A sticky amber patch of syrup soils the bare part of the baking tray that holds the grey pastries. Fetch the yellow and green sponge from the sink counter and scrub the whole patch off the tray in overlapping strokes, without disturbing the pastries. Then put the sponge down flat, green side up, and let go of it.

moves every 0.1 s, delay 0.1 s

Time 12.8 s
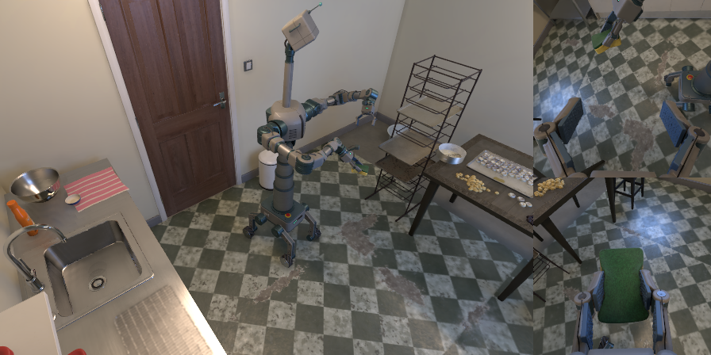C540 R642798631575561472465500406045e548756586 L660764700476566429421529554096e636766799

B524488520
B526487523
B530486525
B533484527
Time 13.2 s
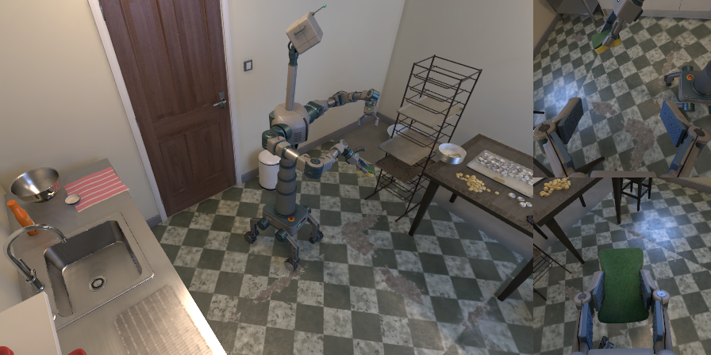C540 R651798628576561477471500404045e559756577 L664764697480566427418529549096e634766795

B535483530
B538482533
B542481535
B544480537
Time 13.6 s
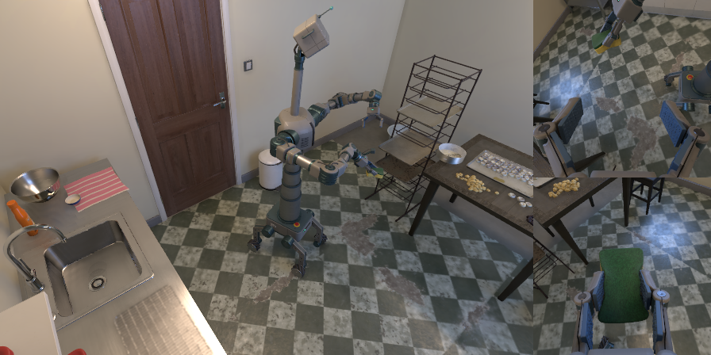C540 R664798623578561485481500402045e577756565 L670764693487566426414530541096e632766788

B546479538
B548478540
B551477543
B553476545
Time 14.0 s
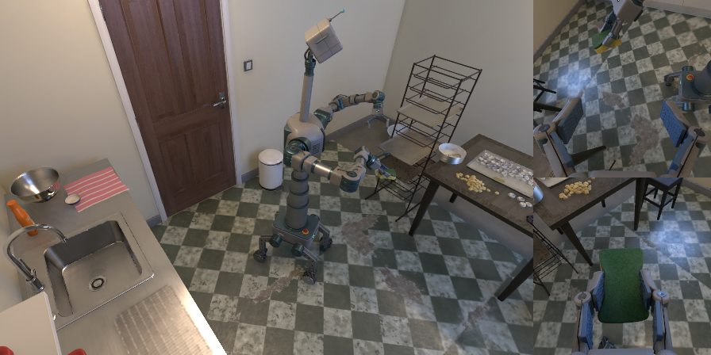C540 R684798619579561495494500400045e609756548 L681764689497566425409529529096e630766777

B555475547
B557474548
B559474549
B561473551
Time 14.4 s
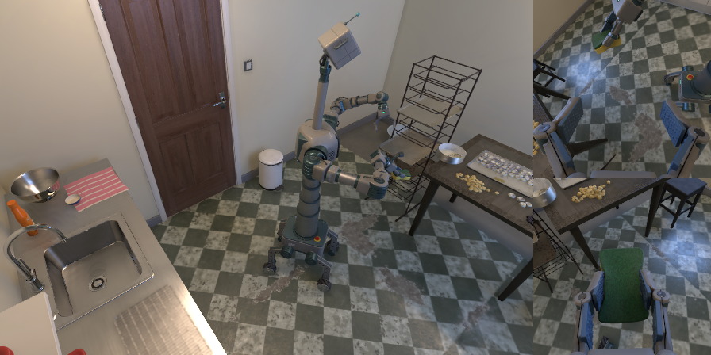C540 R706798617579561507509500400045e642756536 L693764686509566425406530515096e629766765

B562473552
B564472553
B565471554
B566470555
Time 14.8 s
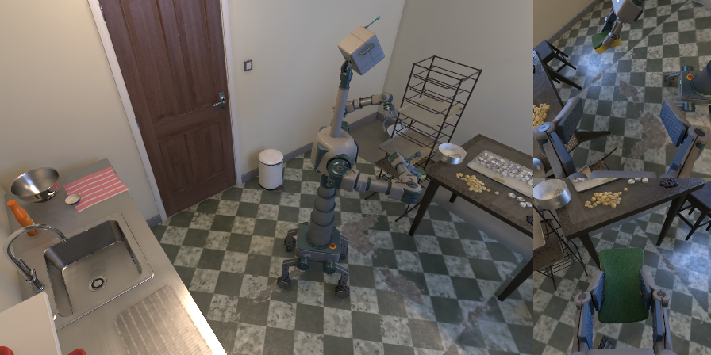C540 R731798620577561520525500403045e680756530 L706764685521566427404529500096e630767753

B567470556
B568471557
B569470558
B568470557
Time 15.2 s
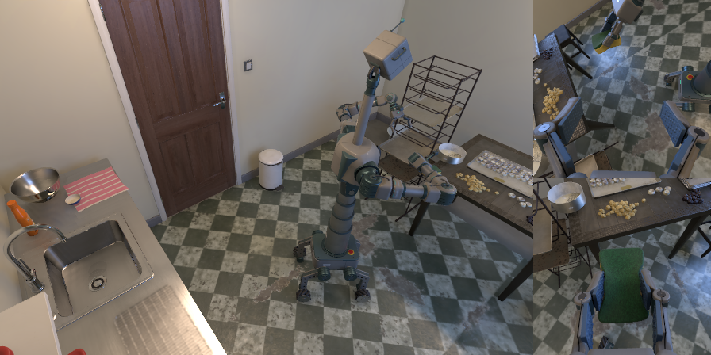C540 R753798625573561531539500408045e712756528 L719764686531566431406530485096e633767743

B569470558
B570470558
B570469558
B569469558
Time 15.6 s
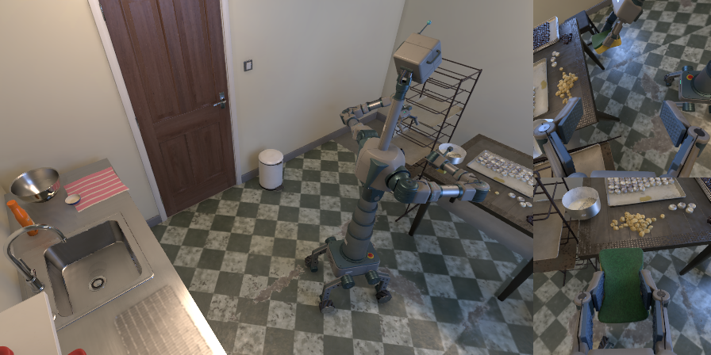C540 R777798636567561544555500416045e754756533 L733764690543566438410530469096e638767731

B569470558
B569470558
B568470557
B567471556
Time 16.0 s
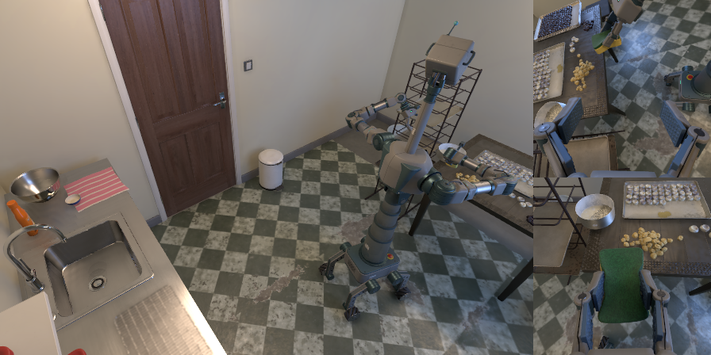C540 R799798650558561555569500427045e794756546 L746764696553566447417529453096e645767720

B567471555
B565471555
B564472554
B563472552
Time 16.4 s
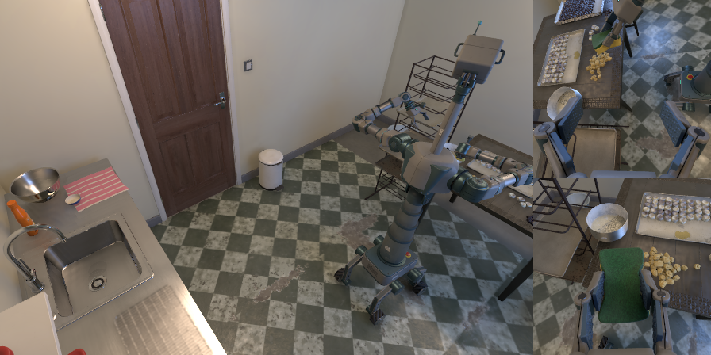C540 R817798668548561564580500440045e830756564 L757764704561566456426529440096e654767710

B561472551
B559474550
B558475549
B556475547
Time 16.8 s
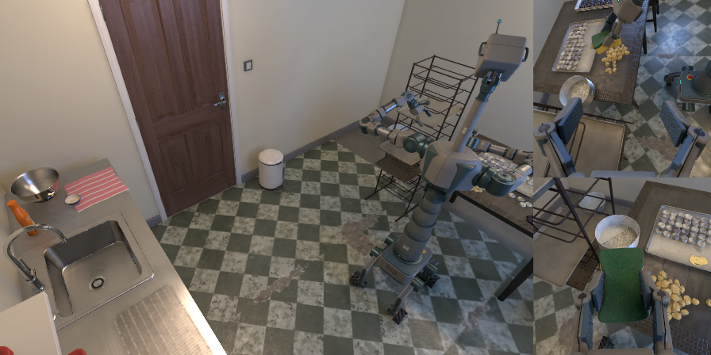C540 R832798687537561570588500453045e861756586 L766764713567566466436529429096e664767703

B554475545
B552476543
B549478541
B547479540
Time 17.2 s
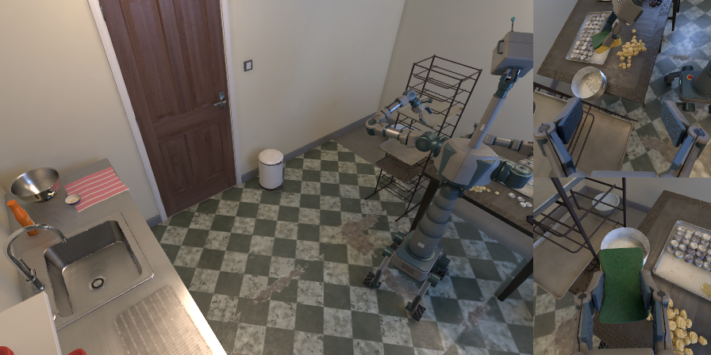C540 R842798707526561575594500467045e889756615 L774764723572566477447529420096e676767697

B544480538
B542481535
B539482533
B536483531
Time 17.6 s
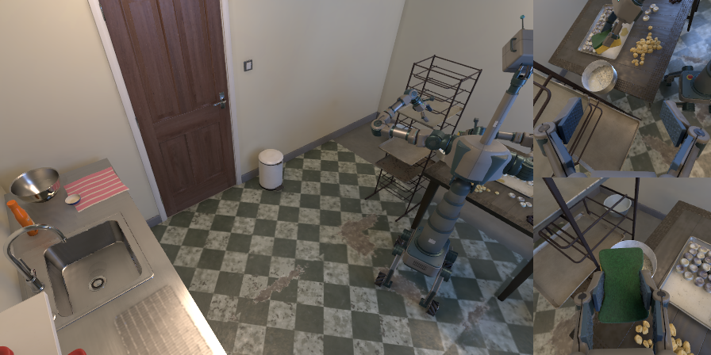C540 R848798722518561577597500478045e905756636 L778764731574566485456529415096e683767694

B533484528
B531485526
B528487523
B524488521
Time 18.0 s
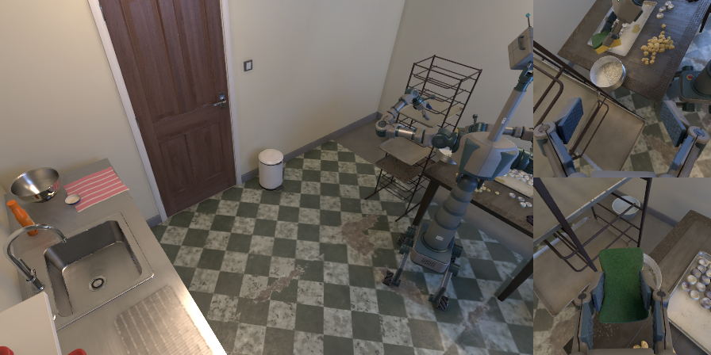C540 R851798733512561579599500485045e913756649 L781764736575566490463529412096e688767693

B521490518
B518491515
B515493513
B512494510
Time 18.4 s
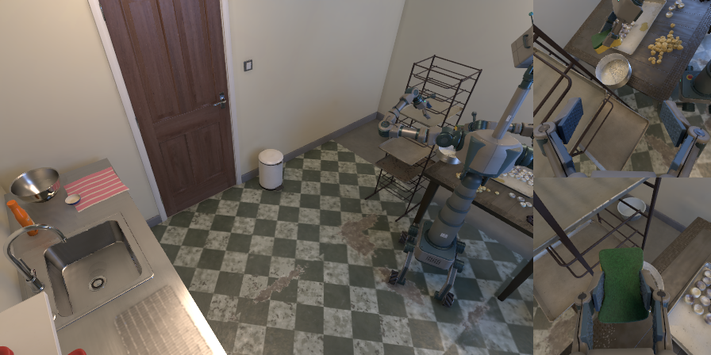C540 R853798741508561579600500490045e920756663 L782764740575566495468529410096e693767692

B509496507
B505497505
hold
hold
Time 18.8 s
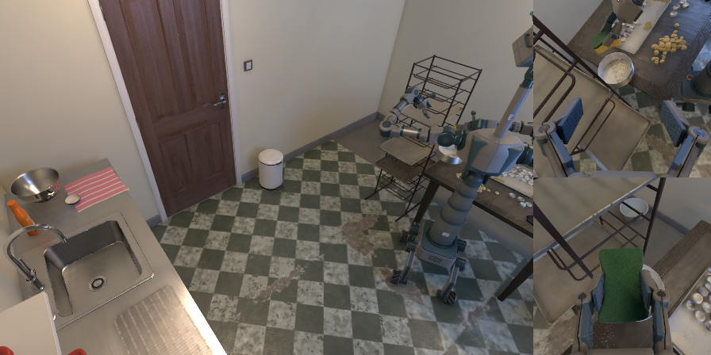C540 R853798743506561579600500492045e922756666 L783764742575566496469529409096e694767692

hold
hold
hold
R512499479500494500500
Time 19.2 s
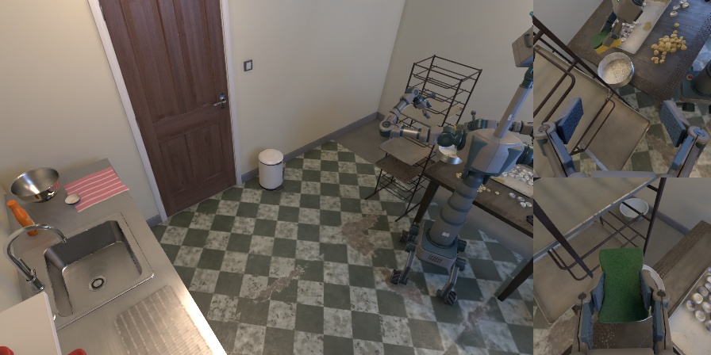C540 R853798743506561579600500492045e922756666 L783764742575566496469529410096e694766692

R524499459499488500500
R531499455499485500500e546495455
R533501462499484500500e542493451
R538504472498483499500e538493447
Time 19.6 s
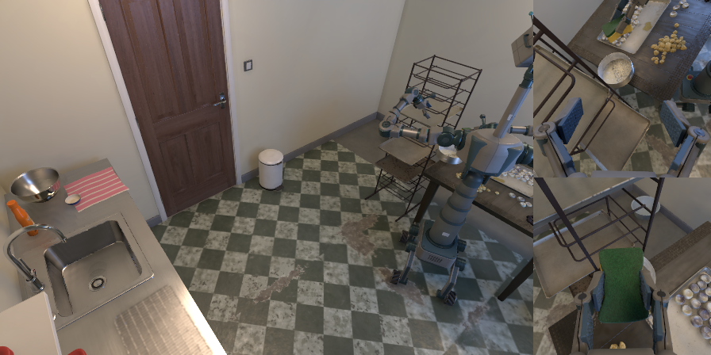C540 R863798728493561579600500510045e936755654 L783764741575566496469529410096e694766692

R544506479498482499500e535490442
R547506477498483500500e529488440
R547505473498485500500e523488440
R544506469499487500500e516489443 Le500496500
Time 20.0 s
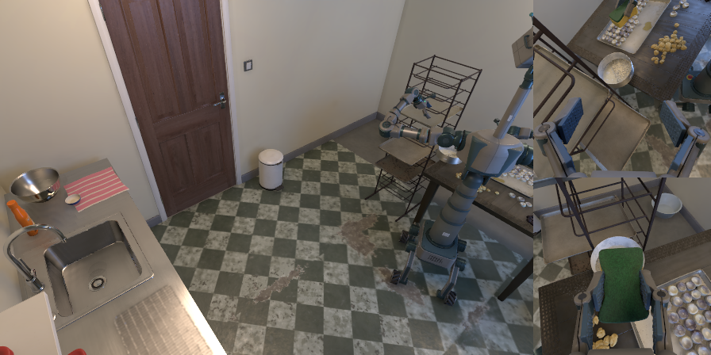C540 R884802717472564571593500536045e954750622 L783764742575566496469529409096e694767692

R541510465500488500500e510489446
R537517462500490500500e506496450
R533520462500492500500
R528525459500493500500e501513454
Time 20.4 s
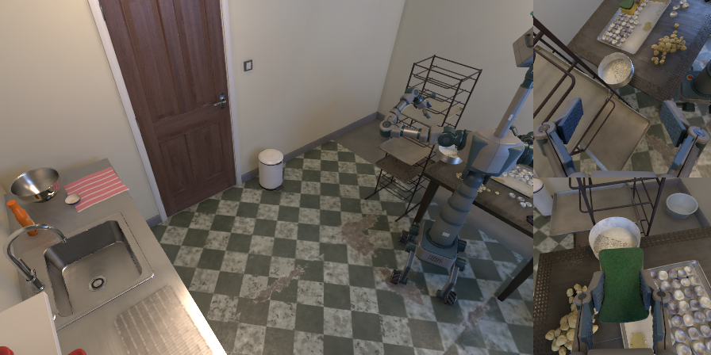C540 R898807703463564567587500549045e957748603 L783764741575566496469529410096e694766692

R523527458500494500500e499517454
R518531457500495501500
R513534458501495501500
R507535458501496501500
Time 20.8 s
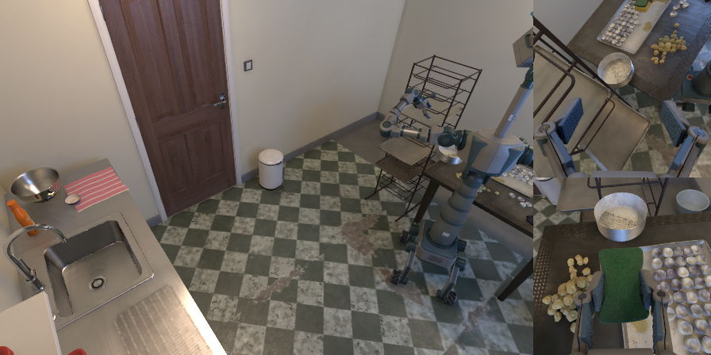C540 R908820686457563565583500556045e956754583 L783764741575566496469529410096e694767692

R502535458501497501500
R498533457502497501500
R495531455502497501500
R492528455502497501500
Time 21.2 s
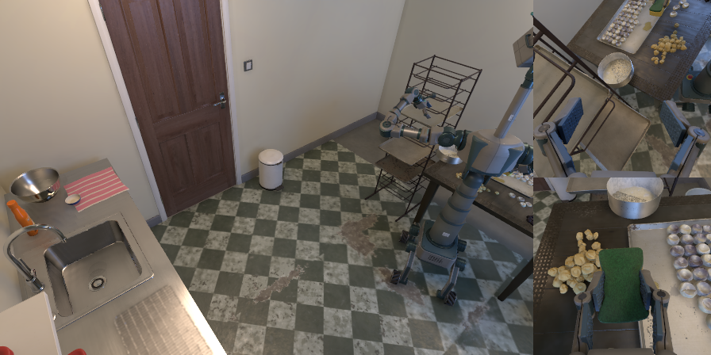C540 R908837665452560564580501560045e952760566 L783764741575566496469529410096e694766692

R490524458502497501500
R493514472
R497505489
R499500499
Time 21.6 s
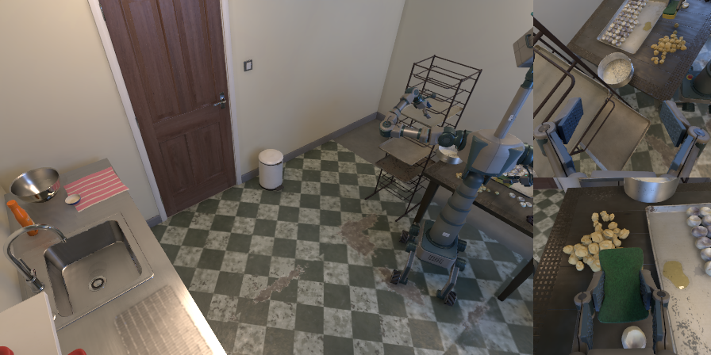C540 R905844653450558564579500561045e949760560 L783764741575566496469529410096e694766692

R500499501500499500500
hold
hold
R517503509500498500500
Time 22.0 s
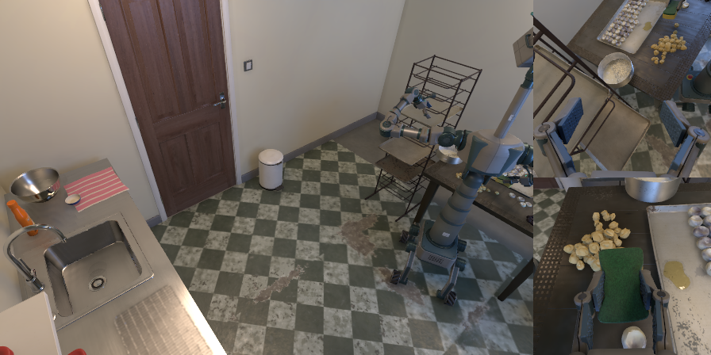C540 R905844653449558564579500562045e950760561 L783764741575566496469529410096e694766692

R535508519500496500500
R542510524500495500500
R542510523500496500500
R541510523501496500500
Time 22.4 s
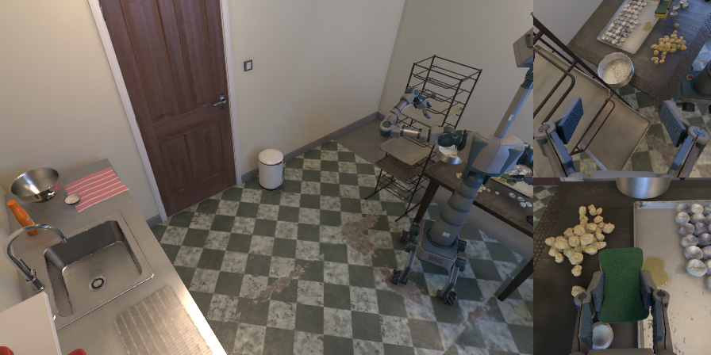C540 R922849663445558560574501567045e953762571 L783764742575566496469529410096e694766692

R538511521501496500500
R526518515
R513524508500499499500
R503525502
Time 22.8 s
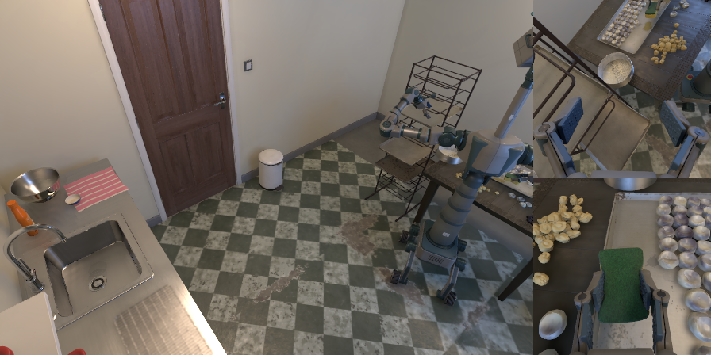C540 R933855670442557558571501570045e955766581 L783764741575566496469529410096e694766692

R499522500
R498517499
R498513501
R491507510
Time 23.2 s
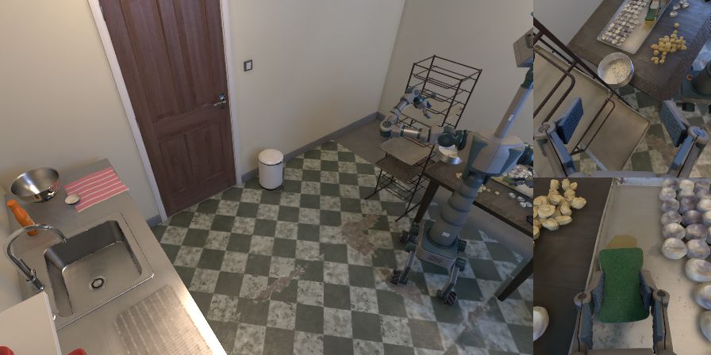C540 R933864670442558558571500570045e955772587 L783764741575566496469529410096e694766692

R483503519
R475501529
R473501533
R474501531
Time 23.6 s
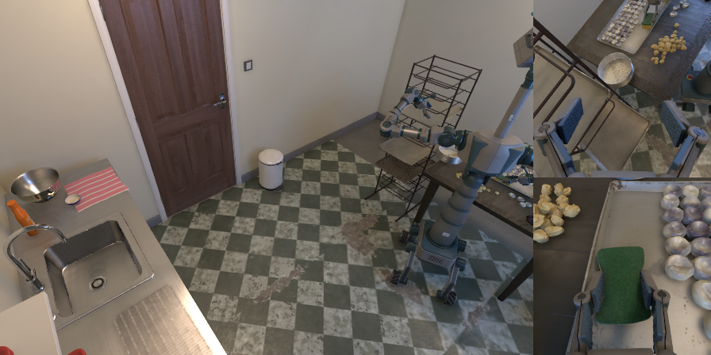C540 R926866680443558558571500570046e955775593 L783764741575566496469529410096e694766692

R478500525
R486499515
hold
R498500500
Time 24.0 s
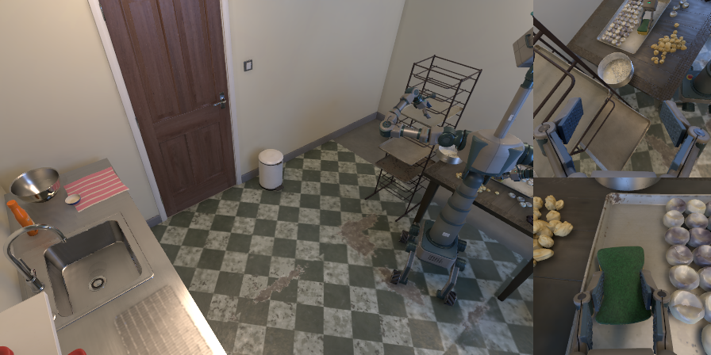C540 R919866689443558558571500570046e954777601 L783764741575566496469529410096e694766692

hold
hold
hold
hold
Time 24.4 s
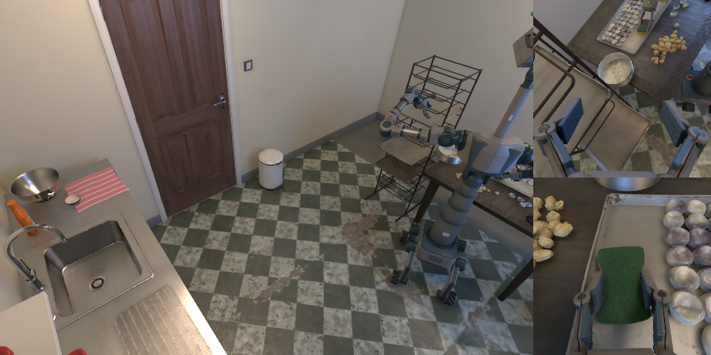C540 R919866689443558558571500570046e954777601 L783764741575566496469529410096e694766692

hold
hold
hold
hold
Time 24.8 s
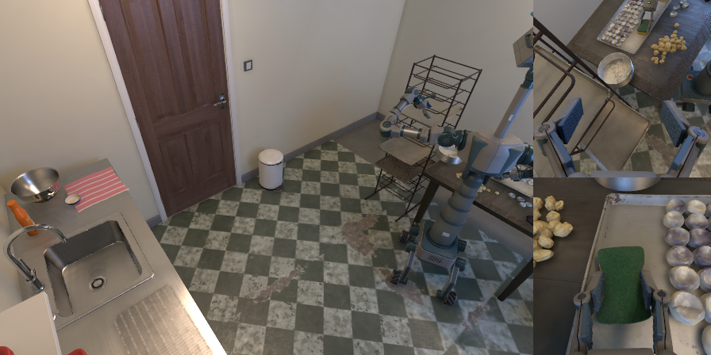C540 R919866689443558558571500570046e954777601 L783764741575566496469529410096e694766692

hold
hold
hold
hold
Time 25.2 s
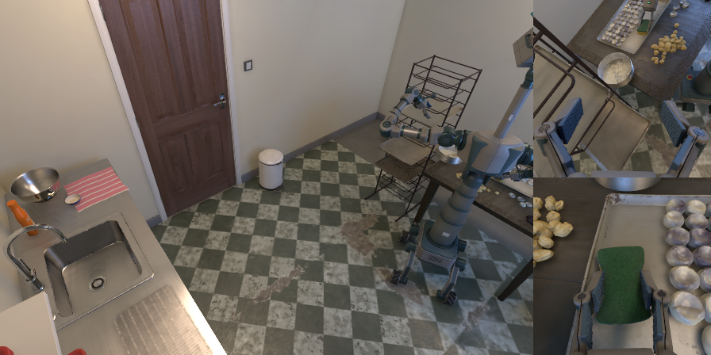C540 R919866689443558558571500570046e954777601 L783764741575566496469529410096e694766692

hold
hold
hold
hold
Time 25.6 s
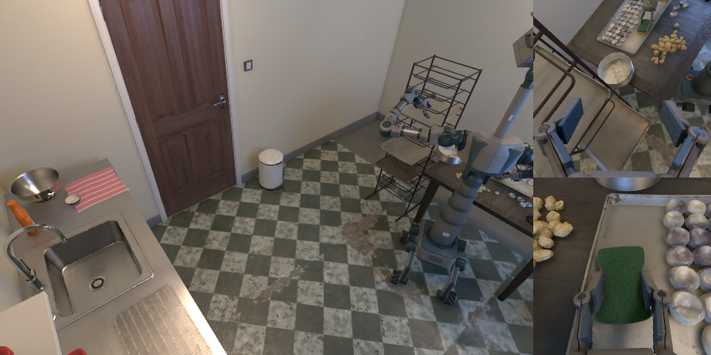C540 R919866689443558558571500570046e954777601 L783764741575566496469529410096e694766692

hold
hold
hold
hold
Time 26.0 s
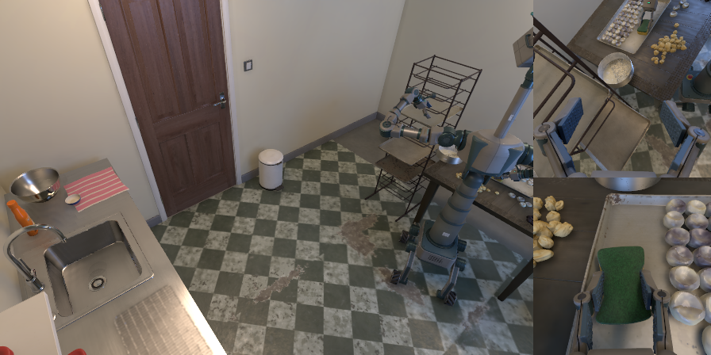C540 R919866689443558558571500570046e954777601 L783764741575566496469529410096e694766692

hold
hold
hold
hold
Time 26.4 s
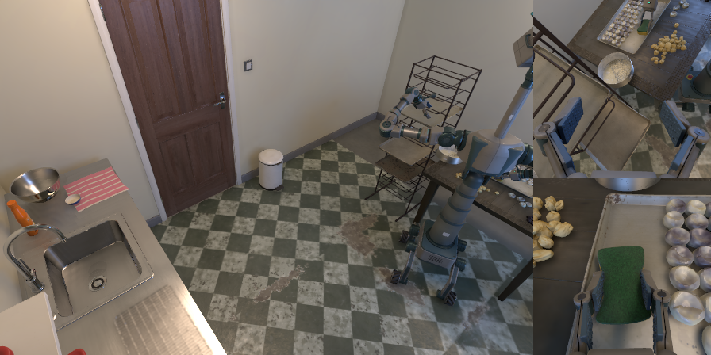C540 R919866689443558558571500570046e954777601 L783764741575566496469529410096e694766692

hold
hold
hold
R505500487500499500500
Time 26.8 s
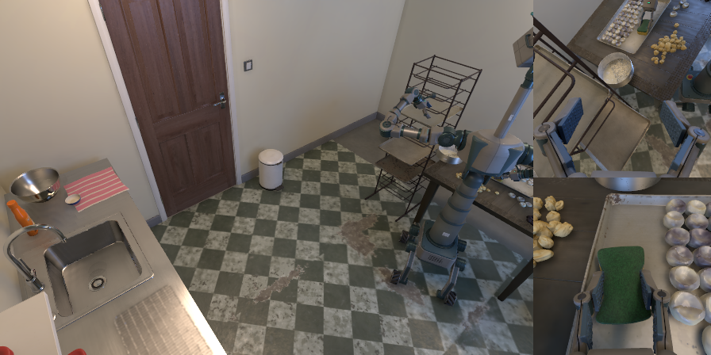C540 R919866689443558558571500570046e954777601 L783764741575566496469529410096e694766692

R512500475500498500500
R520501466500498500500e502493481
R525501462499498500500
R525501465
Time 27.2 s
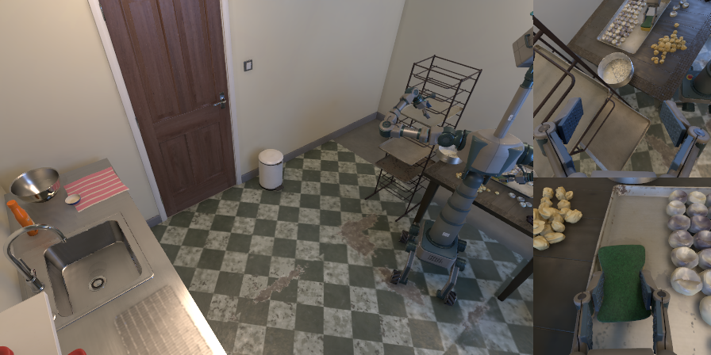C540 R926865677441558557569500572046e955774592 L782764741575566496469529410096e694766692

R519501473
R502501495
R485501516
R473501532
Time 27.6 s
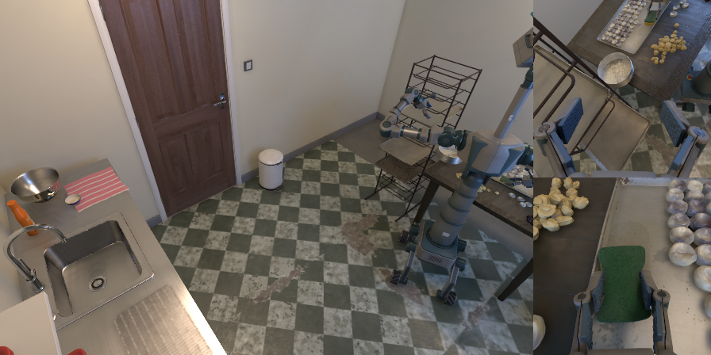C540 R929866673441558556569500572046e955774589 L783764741575566496469529410096e694766692

R468501539
R469500537e498506534
R476499528500501500500
R497500507500505500500
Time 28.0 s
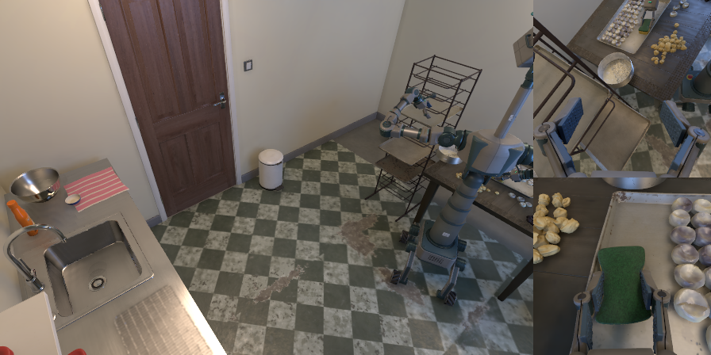C540 R917866689441558556569500572046e954777603 L783764741575566496469529410096e694766692

R519500486500510500500
R533500469500510500500
R537501461500507500500
R533501462
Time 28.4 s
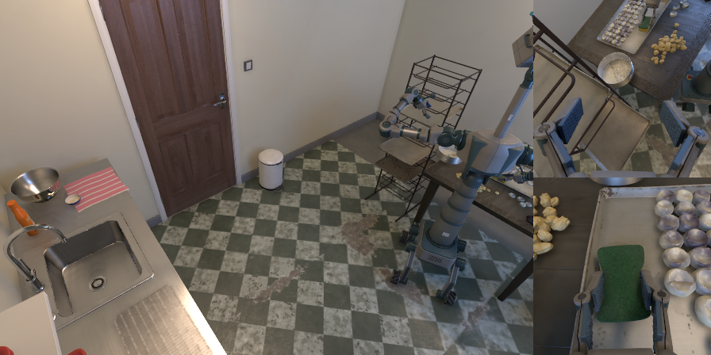C540 R927865680448558563578500563046e955775591 L782764741575566496469529410096e694766692

R525501470
R505501493
R487501516
R474501532e501505527
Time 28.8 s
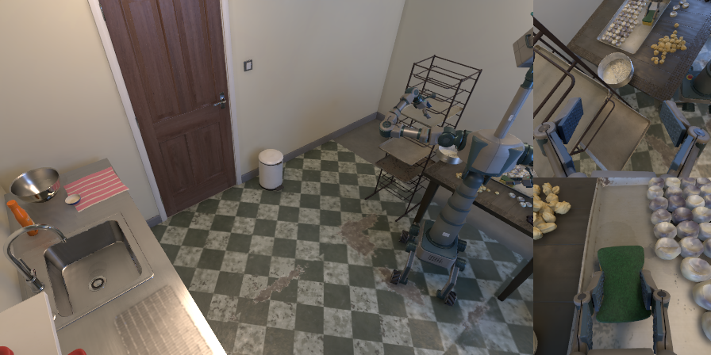C540 R931866676449558564578500563046e955775588 L783764741575566496469529410096e694766692

R468500539
R469500537
R475500527
R492500502500497500500
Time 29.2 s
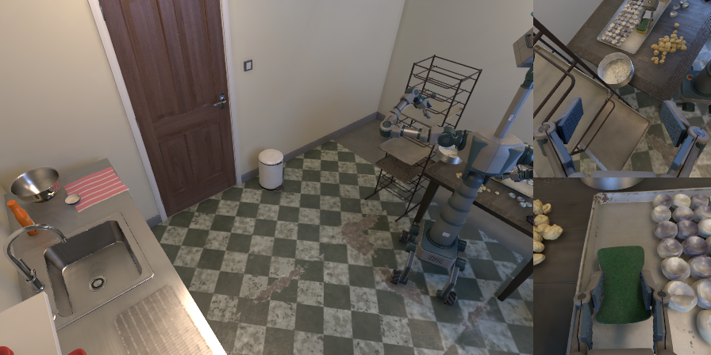C540 R920866690449558563578500563046e955777598 L783764741575566496469529410096e694766692

R510500478500493500500
R523501463500493500500
R529501457500494500500
R529501459
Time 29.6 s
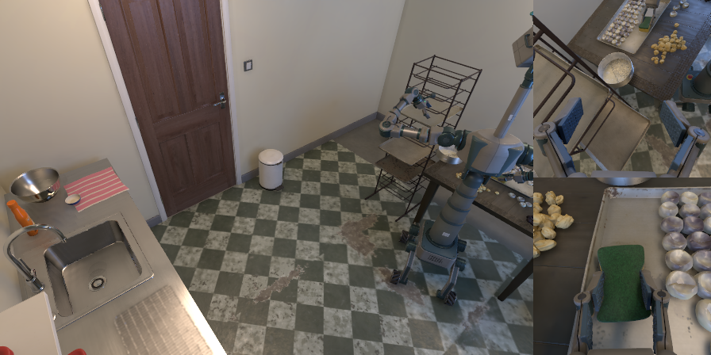C540 R925865682444558559573500569046e955776595 L782764742575566496469529410096e694766692

R523501468e500494484
R503501491499498500500e501496502
R483501513499497500500
R470501529
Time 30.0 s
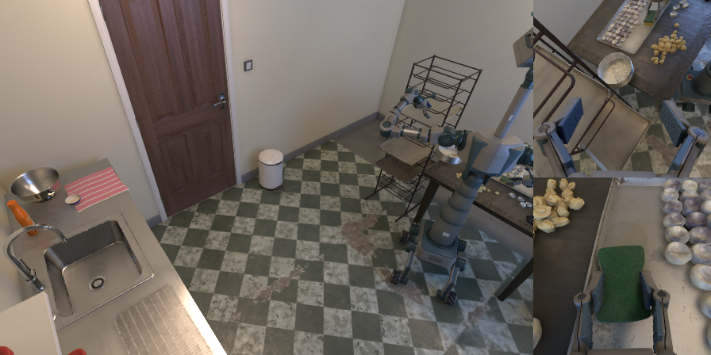C540 R930865674442558557570500571046e955774589 L783764741575566496469529410096e694766692

R466501537500498500500
R468500536
R475500527
R493500504
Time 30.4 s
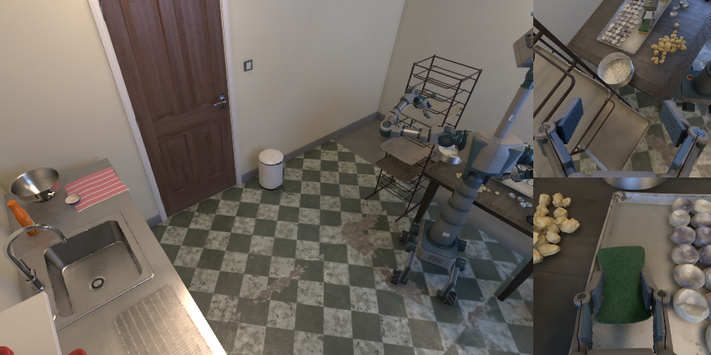C540 R917866688440558556569500573046e955777600 L783764741575566496469529410096e694766692

R512500481
R526500464e502493475
R532501458e502491473
R530501460
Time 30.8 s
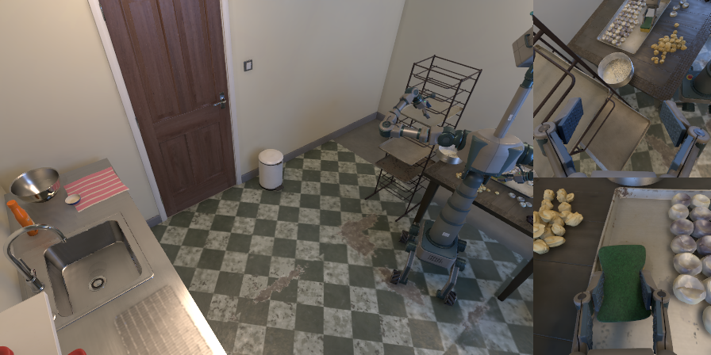C540 R923865680441558556569500573046e955776596 L782764742575566496469529410096e694766692

R524498467499500500500
R516484480
R507469492
R497461495500500500500
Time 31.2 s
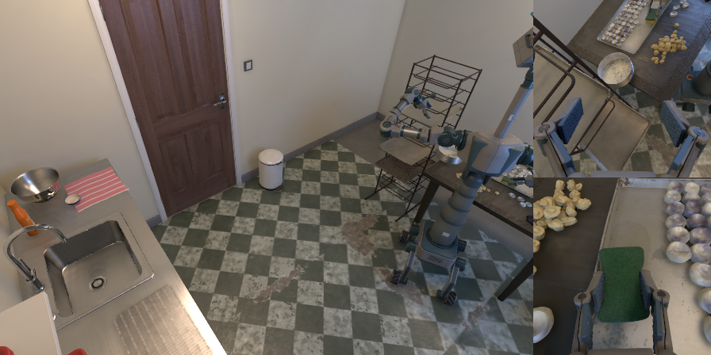C540 R932859669441558556569500572045e955769584 L783764741575566496469529410096e694766692

R488462492500501500500
R476472486500503500500
R465483480500504500500
R459489477500505500500
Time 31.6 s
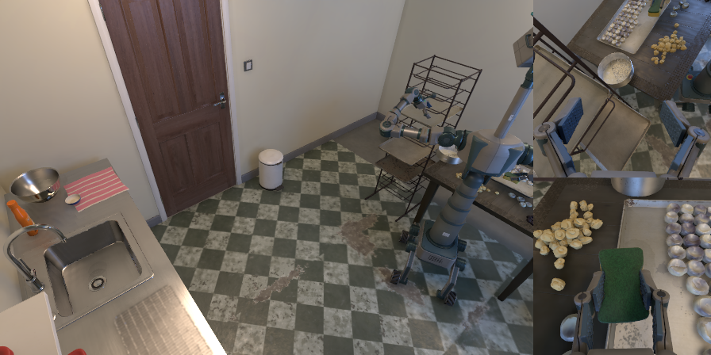C540 R922847664444559559572500569045e953762571 L783764741575566496469529410096e694766692

R458490476500505501500
R458490476500505501500
R462491478501505500500
R476493486
